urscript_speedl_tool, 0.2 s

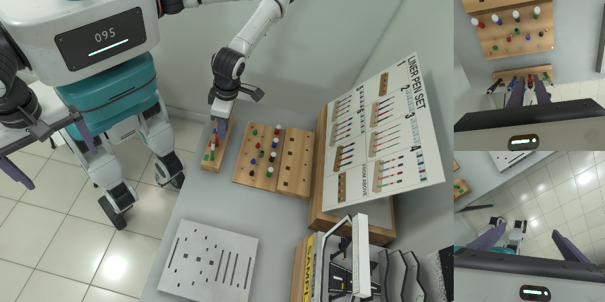R -318 555 319, 0 100 0, -75 0 -66, 128. L 38 699 540, 0 100 0, -24 0 -97, 24. Base. Camera 817, 6 83 56, 100 -7 0

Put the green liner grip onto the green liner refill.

speedl(in_tool([0.000, 0.000, 0.000, 0.00, 0.00, 0.00]), a=5) # right
rq_move(0) # right
speedl(in_tool([0.185, -0.013, 0.027, 0.00, 0.00, 0.00]), a=5) # left
rq_move(206) # left
set_base([0.000, 0.000, 0.00])
